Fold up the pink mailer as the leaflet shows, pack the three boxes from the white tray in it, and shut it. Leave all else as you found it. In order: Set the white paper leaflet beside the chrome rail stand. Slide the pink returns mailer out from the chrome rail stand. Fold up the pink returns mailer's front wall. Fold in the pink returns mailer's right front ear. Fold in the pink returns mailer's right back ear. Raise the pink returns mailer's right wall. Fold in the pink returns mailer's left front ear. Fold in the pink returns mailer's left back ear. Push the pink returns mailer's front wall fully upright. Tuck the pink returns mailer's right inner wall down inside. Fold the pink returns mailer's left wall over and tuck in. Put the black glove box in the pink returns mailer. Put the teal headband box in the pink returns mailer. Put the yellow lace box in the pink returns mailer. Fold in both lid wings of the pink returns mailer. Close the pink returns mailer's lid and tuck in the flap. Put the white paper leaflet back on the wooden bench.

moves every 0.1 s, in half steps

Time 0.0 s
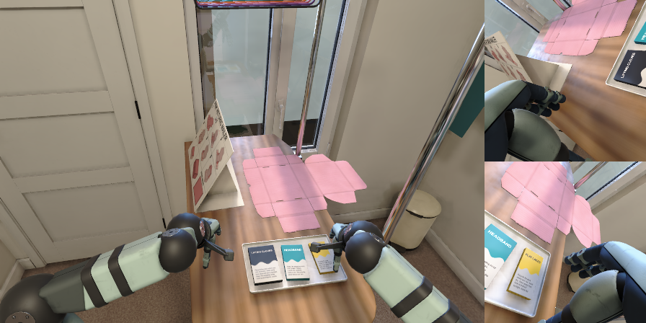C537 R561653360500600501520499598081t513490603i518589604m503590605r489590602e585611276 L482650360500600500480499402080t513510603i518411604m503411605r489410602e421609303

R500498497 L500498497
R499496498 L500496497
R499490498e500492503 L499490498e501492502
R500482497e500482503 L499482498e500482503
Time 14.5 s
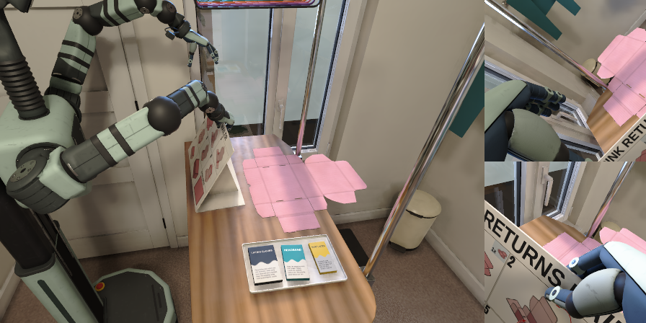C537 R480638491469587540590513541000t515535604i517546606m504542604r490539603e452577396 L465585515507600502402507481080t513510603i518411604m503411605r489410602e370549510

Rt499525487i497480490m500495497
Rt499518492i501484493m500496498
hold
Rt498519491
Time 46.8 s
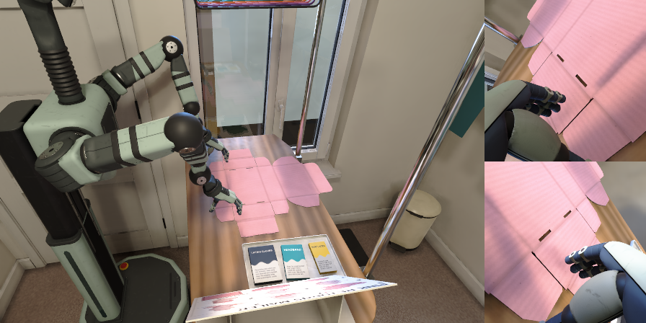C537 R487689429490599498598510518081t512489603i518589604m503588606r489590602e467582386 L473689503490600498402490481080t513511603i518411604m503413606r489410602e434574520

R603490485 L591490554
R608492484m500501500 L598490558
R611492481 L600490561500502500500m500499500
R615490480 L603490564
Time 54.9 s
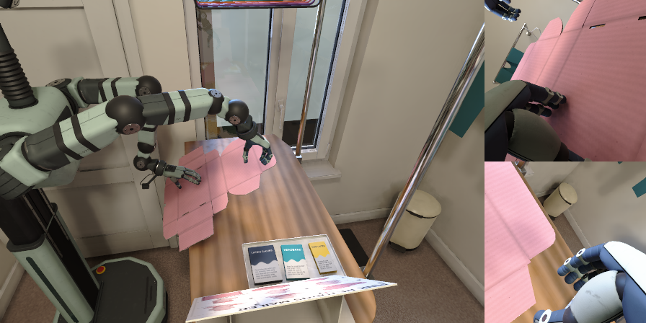C537 R511637436485599495593515534045t513511605i517568605m503568605r489568602e432578399 L446694467555583511417551523080t512510603i518412605m503408605r489410602e419597483

R503572503497500505500 Lm499503501
R503600503497500508500 L507516508500500494500t503500501
R500606503496500511500 Lm501505501
R496578501 L508516506498498510500
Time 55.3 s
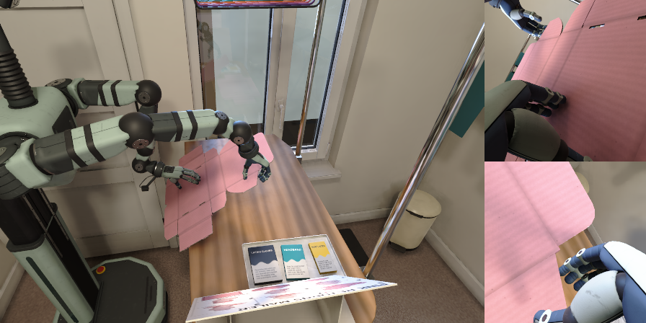C537 R511658437479597492591523534045t513511605i517568605m503568605r489568602e435590402 L446694467557581512419553523080t511510603i518412605m503408605r489410602e419600480

R489536499498496501500 L510516505494494529500t503500500m500505501
R479504497 L511514501490492540500t504500501m500506502e479492650
R469496498500494500500 L511514498488494542500t506500501e461520660
R462494496500494500500i501497500e502466466 L511512498488494542500t508499501e455540631
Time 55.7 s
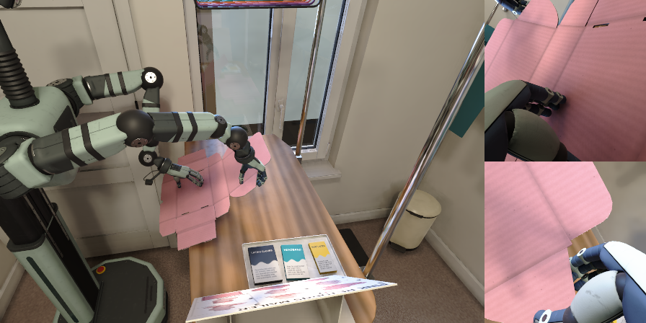C537 R507660436480598491590522537046t513511605i517571605m503568605r489568602e435586398 L448696467531595509406529515080t507512602i518412605m504410605r489410602e414599509

R454496492498494501500i501496500 L511510498491492545500t510498501m500505501
R447496490500492503500i501495500 L511508498491490548500t511497502
R443494486501492502500i501495500 L509508498489488549500t511495502
R437488485502490499500i501495500 L504506499491490542500m499502501
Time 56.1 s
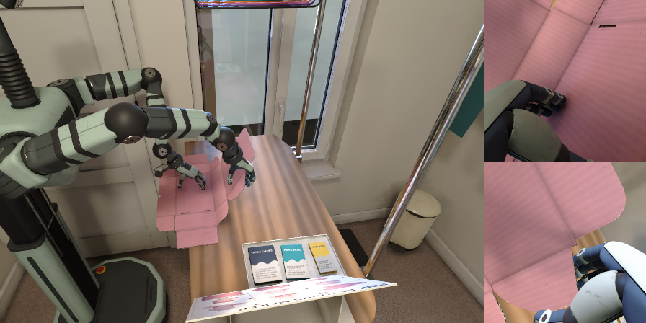C537 R498659434480597490589523540045t513511605i518569605m503568605r489568602e435577388 L450696466502600503400501509080t515512603i518412605m504413605r489410602e410602518

R427480483502484496500 L496504501497494524500t503496501
R421478481503480495500 Lt496500500m499499502
R415480481503478495500 L493512504t494502500
R415484481503476495500 Lm499500501
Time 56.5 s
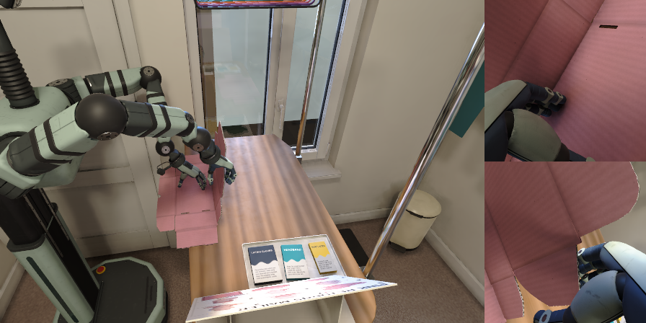C537 R480654430486599490582517554045t513511605i518567605m503568605r489568602e430566375 L450695466494600501400494506080t515510603i518412605m503412605r489410602e410601518

R423494482502476499500i500497500
R432502482500476500500 Lt499500500m499499501
R435504482498476501500
R433508484498474501500i499497500
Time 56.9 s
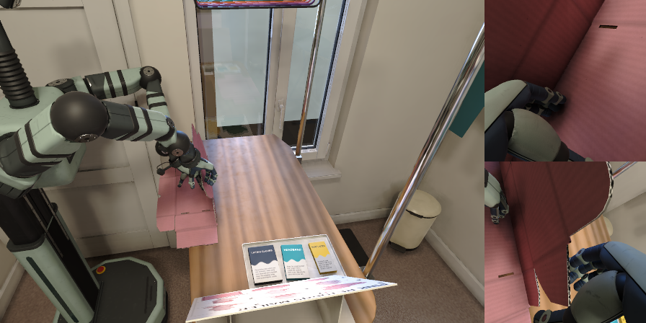C537 R467654426489599488573516566044t513511605i518567605m503568605r489568602e426561365 L450695466494600501400494506080t513510603i518412605m503412605r489410602e410601518

R431518481498468501500e493504458 Lm500499501
R449516486501476502500e497508469 Lm500498501
R500498500501502502500i500498500e502502499
R551480514500526500500
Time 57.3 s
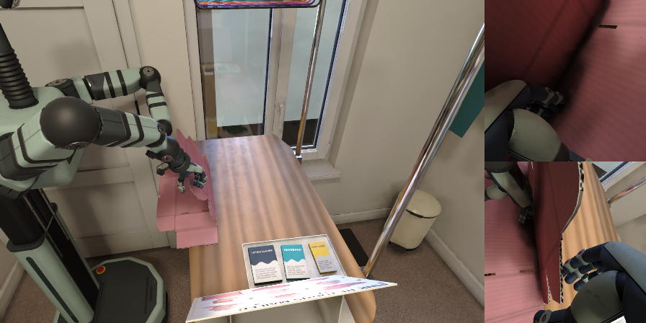C537 R460655424490599488566516573044t513511605i517566605m503568605r489568602e424561360 L450695466494600501400494506080t513511603i518412605m503411605r489410602e410601518

R586474523500534500500 Lm500498501
R601480529498534501500i500499500
R604494529498532504500i500501500
R603504527498532504500 Lm500497501
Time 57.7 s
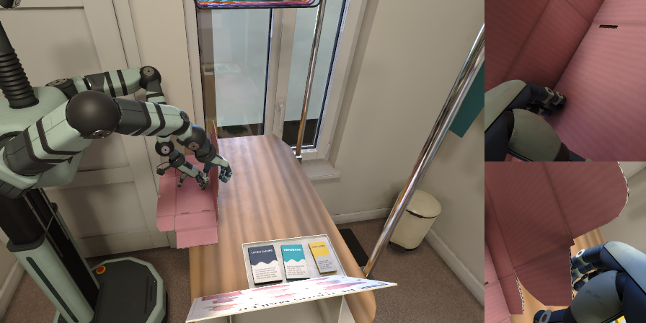C537 R481652430485598490582518554044t513511605i517566605m503568605r489568602e428564372 L450695466494600501400494506080t513511603i518412605m504412606r489410602e410601518

R600510524498530501500
R595504521499524498500i501501500
R585486516502512496500 Lm499496500
R567474511503502495500i500501500
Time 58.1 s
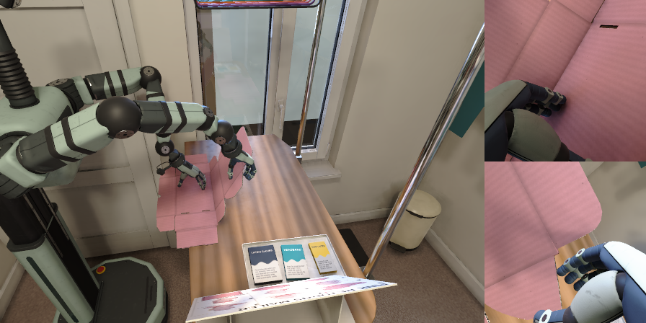C537 R501651434484598492589518543044t513511605i518567605m503568605r489568602e433573387 L450695466494600501400494506080t513511603i518412605m504412606r489410602e410601518

R535482504 Lm499495500
R508494501500498497500 Lm499495500
hold
Lm499495500
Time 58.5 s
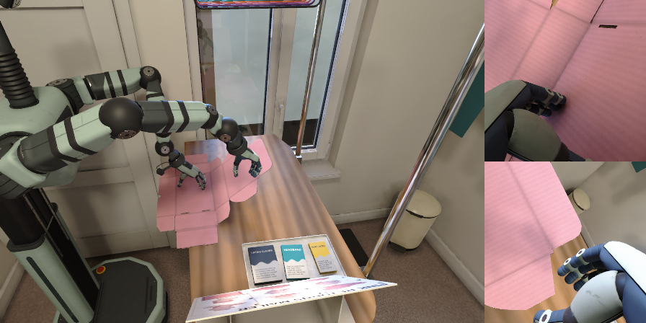C537 R503649435486599492588516544045t513511605i517567605m503568605r489568602e433575389 L449695466494600501400494506080t513511603i518412605m503411605r489410602e410601518

hold
Lm499495500
R503502500
R504502502
R501502502
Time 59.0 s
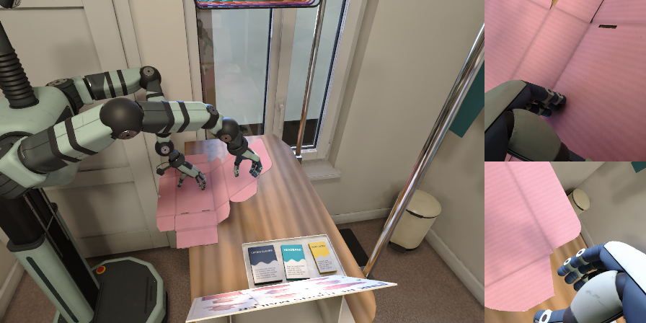C537 R504650435486599492589516544045t513511605i517567605m503568605r489568602e433575389 L449695466494600501400494506080t513511603i518412605m503411605r489410602e410601518

hold
hold
Lm499494500
Le508494488
L497514503e514468467
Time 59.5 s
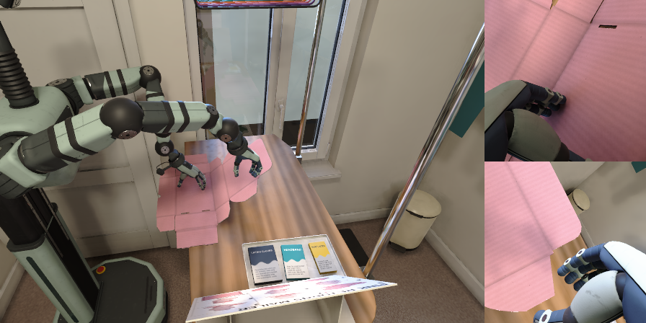C537 R504650435486599492588516544045t513511605i517567605m503568605r489568602e433575389 L449695466494600501400494506080t513511603i518412605m503411605r489410602e410600517

L497514503499500508500e519452449
Le519448439
Le516452433
Le514458427
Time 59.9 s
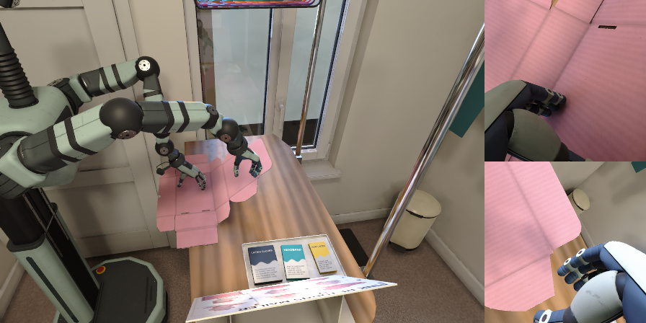C537 R504650435486599492589516544045t513511605i517567605m503568605r489568602e434575389 L450695466494600501400494506080t513511603i518412605m503411605r489410602e414588505

Lm500494500e511468424
L495516504e507472420
Le505480417
Lm500494500e501482412
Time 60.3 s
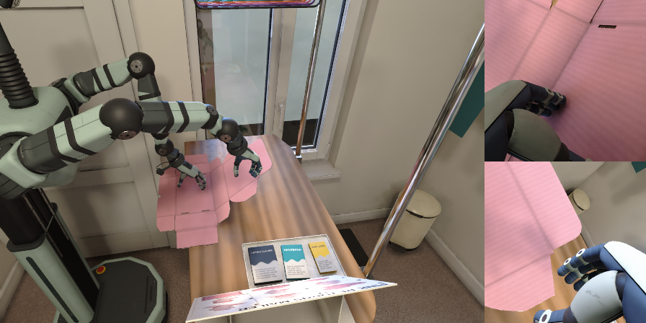C537 R504650435486599492588516544045t513511605i517567605m503568605r489568602e433575390 L449695466494600501400494507080t513511603i518412605m503410605r489410602e415580488

Le499492416
hold
hold
hold
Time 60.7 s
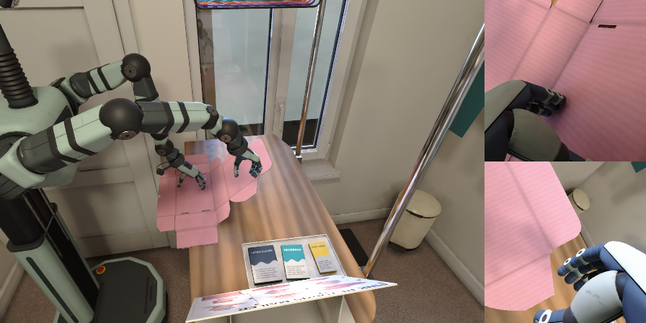C537 R504650434486599493588516544045t513511605i517567605m503568605r489568602e434575390 L450695466494600501400494506080t513511603i518412605m503410605r489410602e415577477

R472478498 L495500504e498496510
R441458490502498499500t500498500i500502500m500502500r500502500e480446449 L495486504501502507500m500495500e495486525
R419462477508482491500t500495500i500506500m500505500r500506500e477444403 L498486507500524503500e498490544
R405482466514464483500t500491500i500509500m500508500r500509500e475460373 L496490511497546497500m500503500e500498555
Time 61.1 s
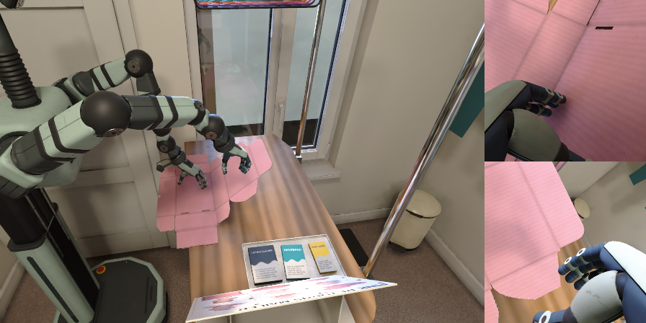C537 R492644431491599495585510552051t512508605i518571605m503571605r489572603e430566378 L450694467493600502402493518080t513511603i518412605m503405605r489410602e414575482

R396494455517456480500t500489500i500511500m500510500r500511500e468480361 L497496518496558493500m500505500
R392500451517454480500t500488500i500511500m500511500r500511500 L501500526498560491500
R396504455517454480500t500489499i500510500m500512500r500510499 L504502529498560491500
R402506466518456482500t500490498i500507499m500511500r500508500 L508502528496558493500
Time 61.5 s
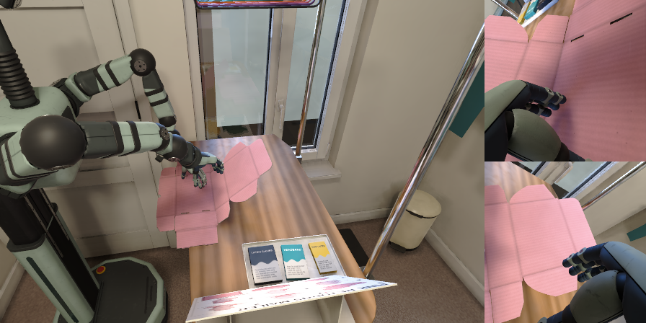C537 R471643422507599508563489577078t512494604i518585605m503585606r489585602e421564348 L450694472499600502419498558080t513510603i518412605m503410605r489410602e414578494

R408512485518460487500i500506499r500506500 L510502523498552494500
R412522502516464491500r500504500 L511502519497546497500
R416538519518468493500t500499500 L514502517500544500500
R420552532518468493500 L514500517500542500500
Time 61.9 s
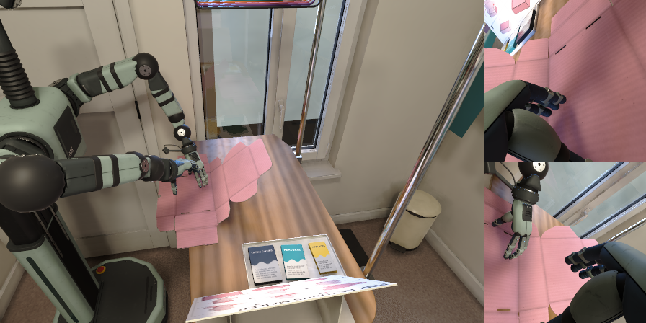C537 R452650423511597523540474588081t512489603i518589604m503590605r489590602e417572333 L453694476501600501444500583080t513510603i518412605m503410605r489410602e414583499

R422564541516468494500 L516500515500542500500
R423570545516468494500 L515500514500540500500
R425572541519468494500e539582511 L509502511500540500500
R425570533519470494500e533584511 L505500506500538500500
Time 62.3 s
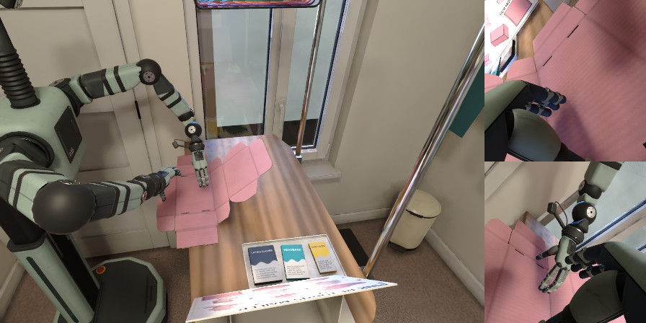C537 R437664433508592537518462591081t512490603i518589604m503590605r489590602e424587334 L456695479501600500471500596080t513510603i518412605m503410605r489410602e415589501

R423566521518484493500e522590507 L501502502500524500500
R420566514517496496500 L500504500
R418568510517502496500 L497508500
R417570508517504496500 L497510500
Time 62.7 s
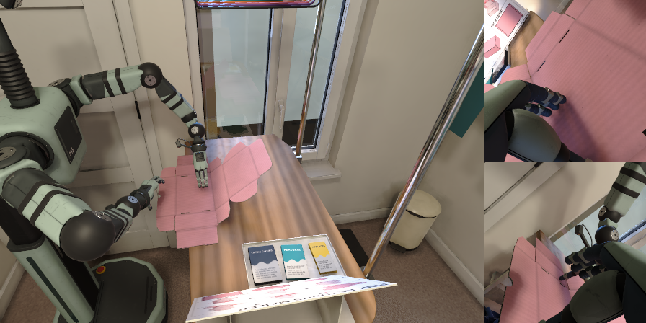C537 R422677436509588547513452587081t512490603i518589604m503590605r489590602e427607335 L457696479501600500478500598080t513510603i518412605m503410605r489410602e416592501

R421572507516506497500 L498512501
R430574508516504497500 L498512501
R448576510516504497500 L498514501
R466576513516506497500 L498514501
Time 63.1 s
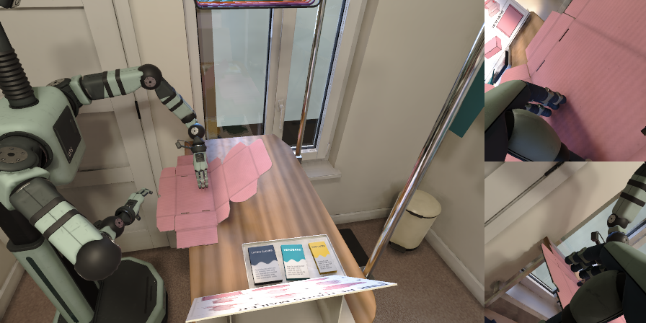C537 R408693437513581557515442580081t512490603i518589604m503590605r489590602e424632339 L457697479502600499478501598080t513511603i518412605m504410604r489410602e416594502

R480576517513512497500
R490578519511518498500 L498514501504500502500m499501502
R494574518510522496500
R500568518507524496500 L496514501t499499500m498501502
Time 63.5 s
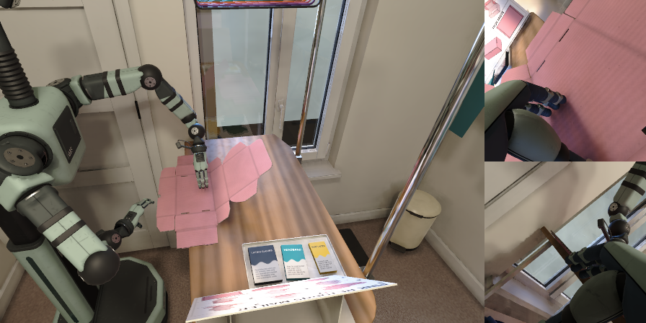C537 R405711442523575562524434571081t512490603i518589604m503590605r489590602e415651348 L457697479502600499479502598080t514511603i518412605m504410605r489410602e416594502

R525556523503522500500
R552544529498520501500e482532531
R567532529496520501500e492518528
R562516523494516502500 Lm498501502
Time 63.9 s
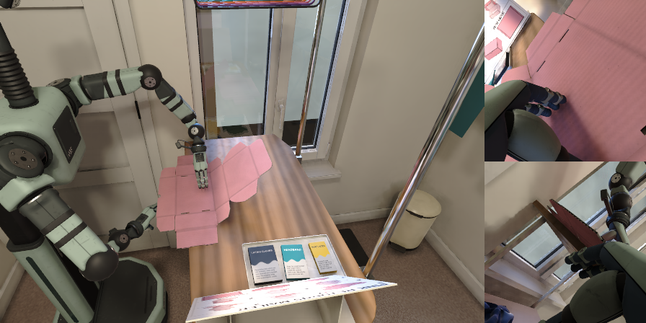C537 R416720448532575558535434567081t512490603i518589604m503590605r489590602e410659355 L457697479502600499479502598080t513511603i518412605m504410605r489410602e416594502

R529480506494496502500
R494446490491474502500
R488440476487466506500
R496446474484466506500 Lt499499500
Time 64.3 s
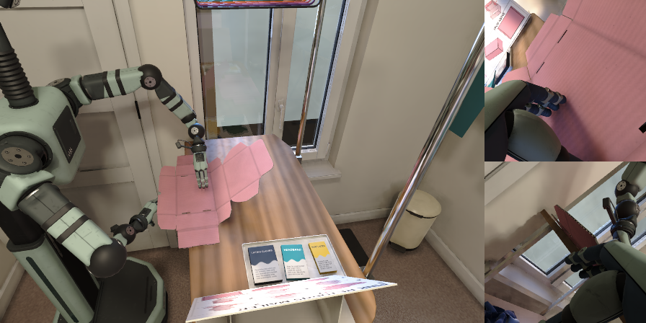C537 R417712446522580556526440575081t512490603i518589604m503590605r489590602e419648351 L457696479503600498479502598080t513511603i518412605m503410605r489410602e416594502

R503452473481466506500
R508456472481468506500
R515454474480470504500e534402476 Lt498498500
R522452476479470503500r500502499e529402485 Lt498497500
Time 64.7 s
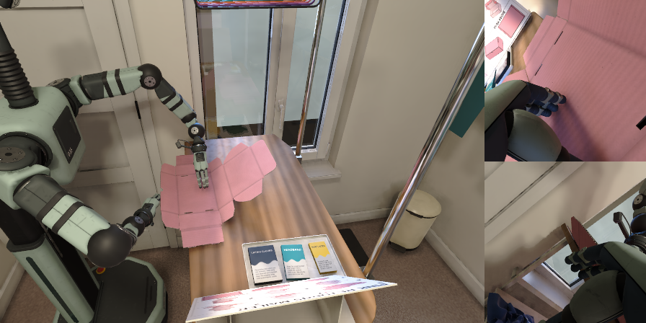C537 R418703440507588548509452587081t512490603i518589604m503590605r490589603e428629345 L457696478503600499478502598080t514510603i517412605m500410605r489410602e416593502

R530450480476470502500e529396496 Lm502502501
R541448486473474502500 Lt497497501
R557444499466480500500 Lt498496501m503504502
R569442509459488498500r498503499
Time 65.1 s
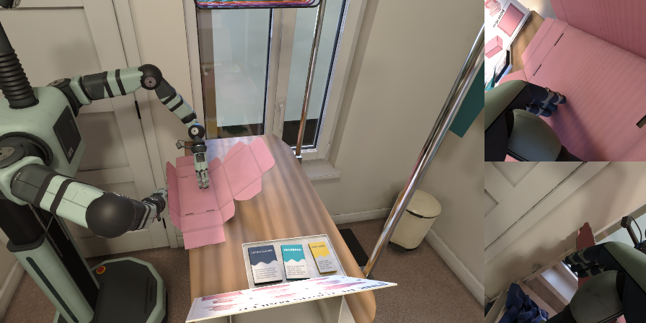C537 R427692436499597526490474596081t512490603i518589604m503590605r491589602e434607348 L458697479503600499478501598080t513509603i517412605m500408605r489410602e416594502

R574450515458496497500r497503499 Lt498495501m504505502
R573466517463500497500 Lt498497500
R568490515475502498500 Lt497497500m505506502
R559506513483502499500r496503499
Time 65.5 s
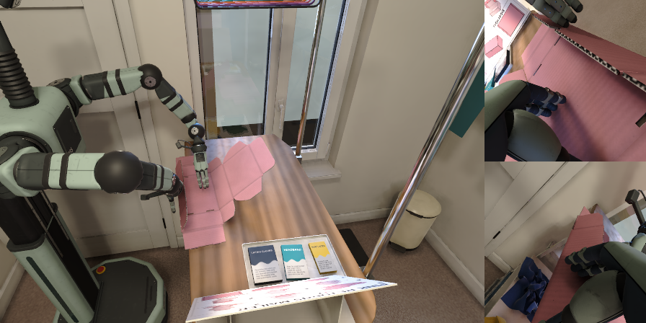C537 R441687439501600503489497599081t512490603i518589604m504590605r492590602e437591361 L457697479503600499478501598080t513508603i517412605m500407605r489410602e416594502

R517494498495502497500 Lm505507501
R470472484504504499500 Lm506508501
R440464473507514499500r495500501e483486446 Lm506508501
R431466469504526499500r496499501e480488443 Lm506509501
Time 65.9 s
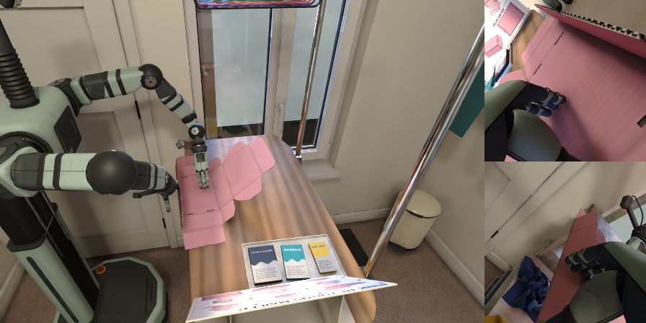C537 R434682435502600505495495600081t512490603i518589604m503590605r488593601e436588358 L458697479503600500478501597080t513508603i517412605m503408604r489410602e416593502

R444454472497540500500r498498501 Lm505509502
R466442476491546502500 Lm505509502
R484458487493532501500r502498500
Rr503499500
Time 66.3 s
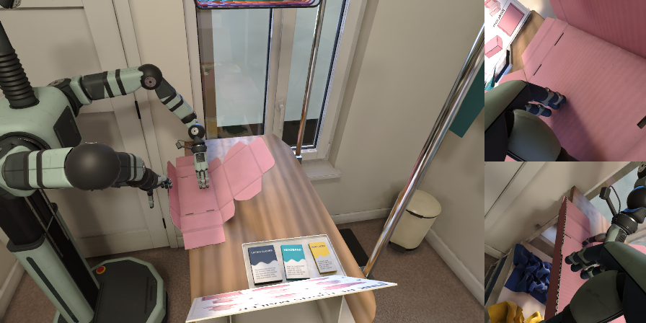C537 R428673430502600501521499598081t512490603i518589604m503590605r487590602e432580352 L458697479503600499478501598080t512508603i517412605m505410605r489410602e416594502

hold
Lm502508502
Lm502509503
Lt499498501
R496498501 Lm501509503
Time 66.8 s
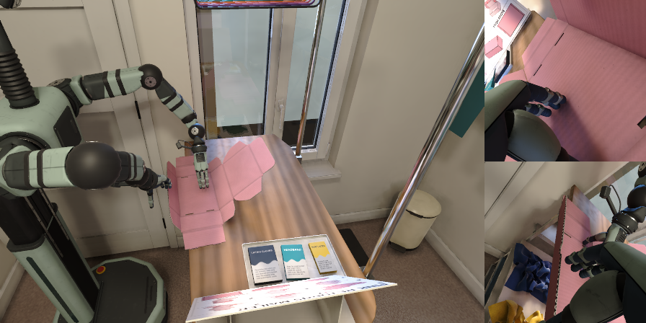C537 R428673430502600501521499598081t512490603i518589604m503590605r489590602e432579352 L458697478503600499478501598080t512508603i517412605m505410605r489410602e416594502

R496498501498500501500 Lt500498500
hold
Lm500508502
hold
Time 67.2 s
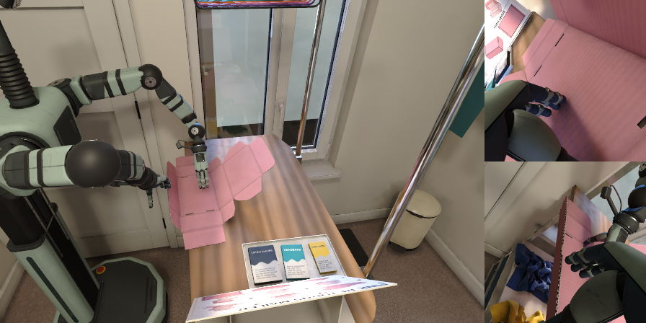C537 R427673430501600500521500598081t512490603i518589604m503590605r489590602e432579353 L457696478503600499479502598080t511508603i517412605m504410606r489410602e416594502

Lt501498501
hold
Lt502498501
hold
Lt502498500m500508501
Lt503498500
R498500501
hold
Lm500508502
Lm499508502
Lt503499500
hold
Lt504499501
hold
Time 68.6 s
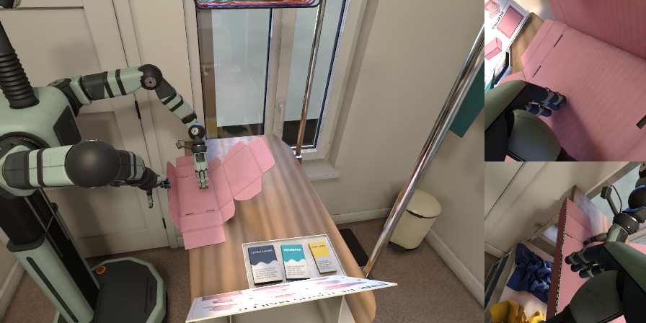C537 R427673430501600500521500598081t512490603i518589604m503590605r489590602e432579353 L457697478503600499479502598080t512508602i517412605m503410605r489410602e416594502

hold
Lm500507502
hold
Lt504499500
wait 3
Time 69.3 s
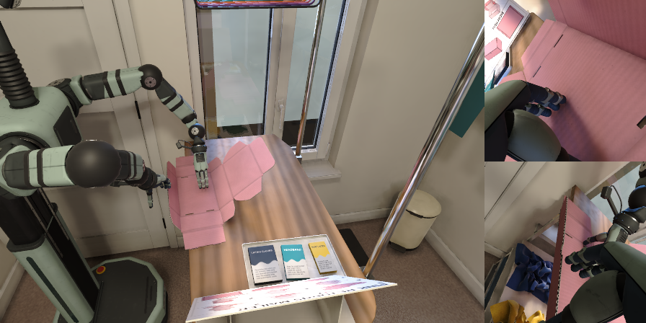C537 R427673430501600500521500598081t512490603i518589604m503590605r489590602e432579353 L457696478503600499479502598080t514508603i517412605m504411605r489410602e416594502

R522502470513500478500 Lm499507502
R542504445526500454500 Lm499506503
R544508438532502446500
R539514448530502445500 Lt502499500
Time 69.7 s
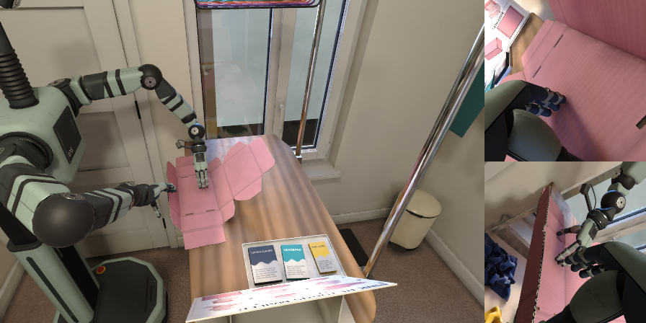C537 R436674421531593518518476595081t512490603i518589604m503590605r489590602e424592332 L457696478503600499479502598080t516507603i517412605m503411606r489410602e416594502

R534520466528502444500 Lt499501501
R530532482525502447500 Lt497503500
R524566498515502463500 Lm501505501
R518592511 Lt497503500
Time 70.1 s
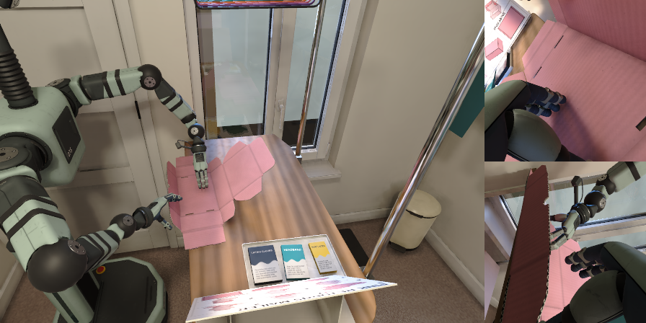C537 R442681417557577529510459590081t512490603i518589604m503590605r489590602e417614324 L457696478503600498479502598080t514509603i517412605m502411606r489410602e416594502

R507566533 Lm501505501
R505522551500498500500 Lt497502499
R527486550498490507500e529478528
R554466541497480515500 Lm500504501
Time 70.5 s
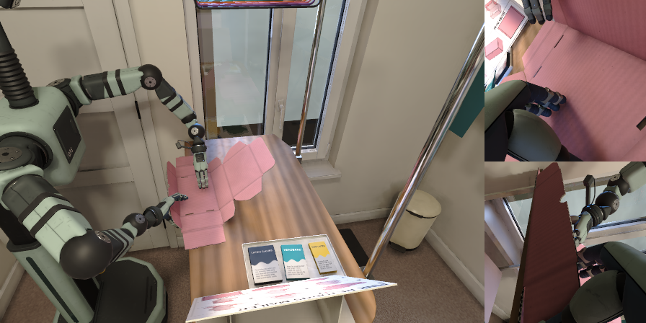C537 R446689425556577531507458591081t512490603i518589604m503590605r489590602e424620334 L457696478503600498479502598080t513511603i517412605m503411605r489410602e416594502

R557464538494470526500
R540474540490464535500
R523480536489470536500 Lt500499500
R509484535488478532500
